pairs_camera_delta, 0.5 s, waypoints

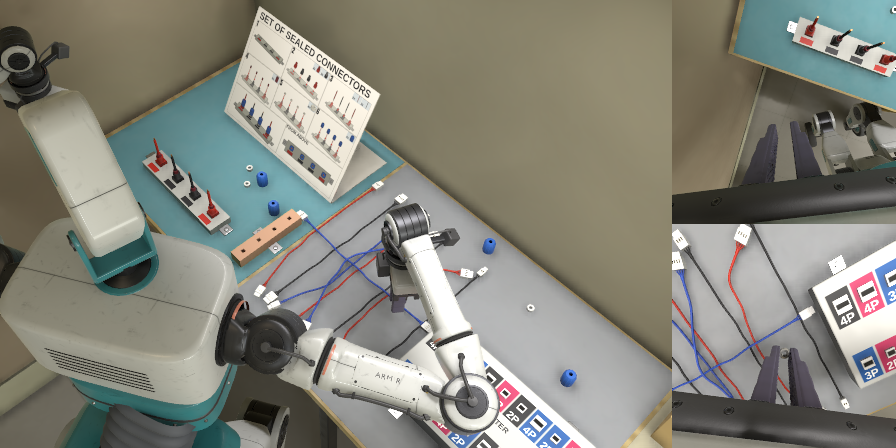R 119 151 1383, 1 58 81, 9 81 -58, 14. L -550 -149 1428, 0 58 81, 94 29 -20, 20. Base. Camera 1278, 0 -59 -81

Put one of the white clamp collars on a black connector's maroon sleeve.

R: position x=-93 y=-105 z=+3 rotation rx=-0.1 ry=-0.1 rz=+0.1 grip=-4 | L: position x=+0 y=+0 z=+0 rotation rx=-0.1 ry=+0.0 rz=+0.0 | base forward=+0 left=+0 turn_left=+0.0
